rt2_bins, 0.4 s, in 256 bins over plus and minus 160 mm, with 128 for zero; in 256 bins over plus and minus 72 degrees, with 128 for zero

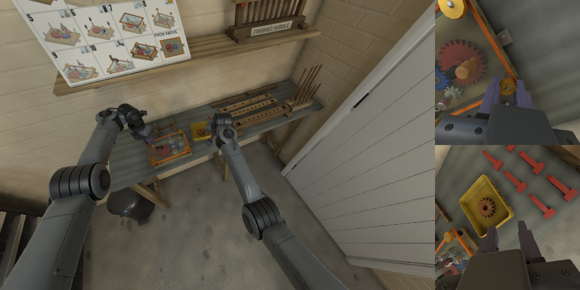R 728 26 98, 45 22 -87, -17 -93 -32, 35. L 685 373 64, 0 0 -100, 25 97 0, 25. Base. Head 0 56. Camera 231 0 709, 56 0 -83, 0 -100 0

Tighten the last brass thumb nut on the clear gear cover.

0 128 128 128 128 128 128 160 128 128 128 128 128 127 159 128 128 128 128 128
